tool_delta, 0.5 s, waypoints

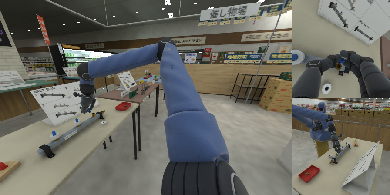R -444 345 664, -41 80 45, 14 -43 89, 0, tips 0 -12 177, 15 5 176, -15 14 179. Camera 465, 0 35 94, 100 0 0

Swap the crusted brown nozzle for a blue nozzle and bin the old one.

R478505496501499507500t500507497i500500500m500488495
